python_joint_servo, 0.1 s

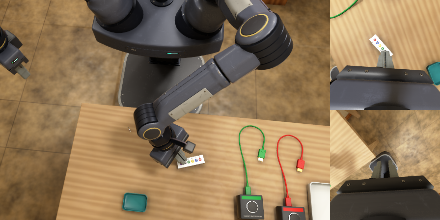R joints -22 7 -31 99 -17 72 27, 400 -320 1033, 0 0 -100, -51 -86 0, 20. L joints -1 61 31 86 100 -77 -52, 550 121 833, 21 42 -88, 88 -47 -2, 2. Torso joints 479. Camera 709 87 1672, -35 -4 -94, -10 99 0
right.servo_j([-0.384, 0.129, -0.535, 1.724, -0.295, 1.263, 0.474])
right.gripper.move(0.020)
left.servo_j([-0.010, 1.062, 0.538, 1.505, 1.750, -1.344, -0.912])
left.gripper.move(0.002)
torso.move(0.479)

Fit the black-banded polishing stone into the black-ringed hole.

left.servo_j([-0.009, 1.066, 0.535, 1.505, 1.747, -1.341, -0.909])
left.gripper.move(0.017)
